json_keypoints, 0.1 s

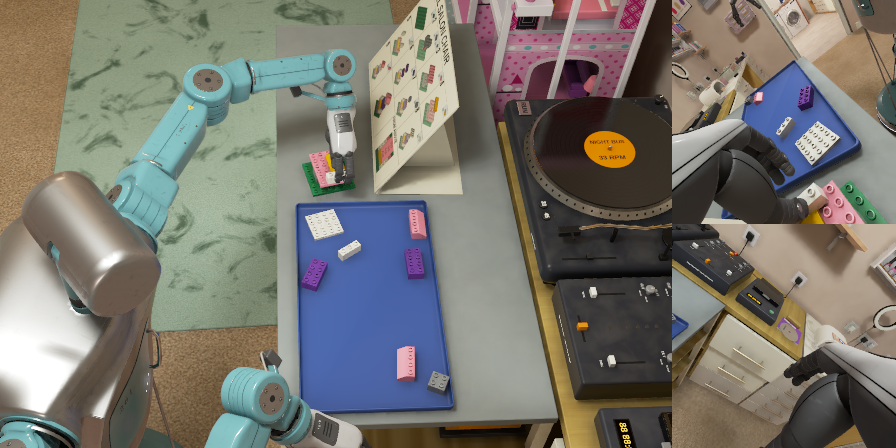R 533 -131 250, 0 0 -100, 100 0 0, 96, tips 15 -12 123, 21 106 124, 4 106 125. L 409 592 73, -2 -7 -100, -43 90 -5, 28, tips 15 -25 124, 21 -67 125, 4 -68 125. Base. Camera 614 -685 1500, -10 62 -78, 98 18 2
{"right": {"points": [532.5, -130.9, 369.7, 474.6, -130.9, 249.7, 590.6, -130.9, 249.7], "thumb": [15.0, -12.0, 123.1], "index": [21.2, 105.6, 124.3], "middle": [4.0, 106.3, 125.3]}, "left": {"points": [411.6, 599.6, 192.4, 399.2, 613.1, 71.5, 419.6, 570.3, 73.9], "thumb": [15.4, -25.1, 124.2], "index": [20.8, -67.4, 125.4], "middle": [3.8, -67.9, 125.2]}, "base": [0.0, 0.0, 0.000]}

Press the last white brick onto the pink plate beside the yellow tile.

{"right": {"points": [532.6, -130.9, 369.4, 474.6, -130.9, 249.4, 590.6, -130.9, 249.4]}, "left": {"points": [422.9, 562.2, 196.3, 409.1, 575.8, 75.5, 433.3, 534.9, 77.5], "thumb": [15.5, -25.7, 124.2], "index": [20.4, -67.8, 125.4], "middle": [3.8, -68.0, 125.2]}, "base": [0.0, -0.1, 0.000]}
